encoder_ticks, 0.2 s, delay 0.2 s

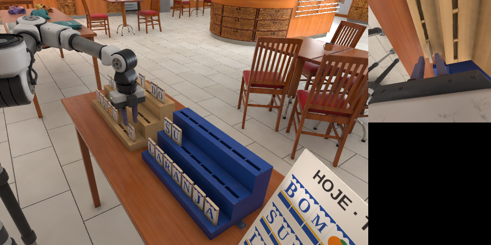R joints -76 99 94 138 87 80 29, 563 42 111, 0 0 -100, 100 0 0, 26. Torso joints 660. Base. Camera 269 -709 592, 49 69 -52, 82 -57 2
1183,3171,3122,3615,3042,2964,2377,26,660,0,0,2048

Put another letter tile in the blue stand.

1188,3166,3138,3614,3057,2958,2373,26,660,0,0,2048
